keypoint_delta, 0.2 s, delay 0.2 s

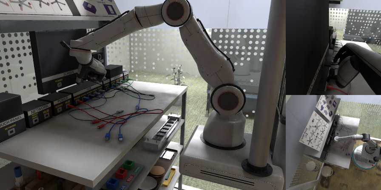R -302 300 1189, -40 84 35, 54 -9 84, 18, tips 25 39 155, 25 93 156, 9 64 102, -14 57 92, -30 56 81. Base. Camera 415, 0 30 95, 100 1 0

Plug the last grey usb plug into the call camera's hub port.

R510477493505499508502500499t500502500i500499500m500499503r500500502l500500503 B500500500
